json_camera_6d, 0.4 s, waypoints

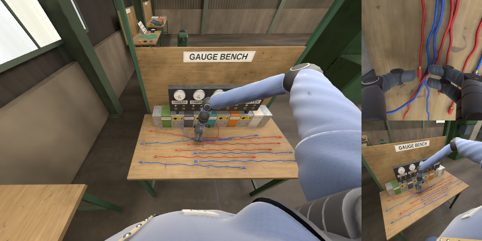R 131 138 1032, -13 67 73, 1 74 -67, 22, tips 0 -23 158, 15 22 160, -15 22 160. Base. Camera 885, 0 -68 -74
{"arm": {"position": [0.131, 0.138, 1.032], "rotation": [0.991, 0.083, 0.103, 0.007, 0.740, -0.672], "gripper": 0.022, "thumb": [0.000, -0.023, 0.158], "index": [0.015, 0.022, 0.160], "middle": [-0.015, 0.022, 0.160]}, "base": [0.000, 0.000, 0.000]}

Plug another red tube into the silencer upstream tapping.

{"arm": {"position": [0.151, 0.136, 1.048], "rotation": [0.998, 0.016, 0.065, 0.031, 0.743, -0.668], "gripper": 0.023, "thumb": [0.000, -0.023, 0.158], "index": [0.015, 0.022, 0.160], "middle": [-0.015, 0.022, 0.160]}, "base": [0.000, 0.000, 0.000]}
